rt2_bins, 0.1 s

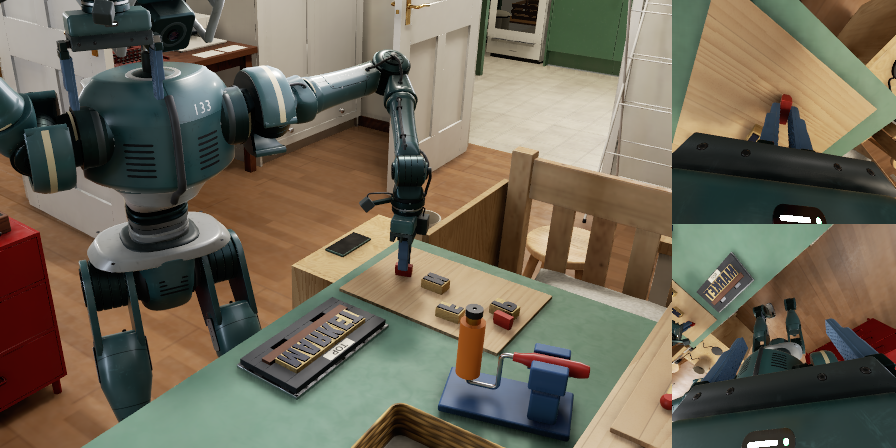R 318 -126 1328, 0 0 -100, 0 -100 0, 110. L 263 433 880, 1 -1 -100, -72 70 -1, 13. Base. Camera 1369 -326 1627, -79 42 -44, 47 88 1

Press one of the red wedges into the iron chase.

0 128 128 128 128 128 128 0 128 128 134 128 128 128 255 128 128 128
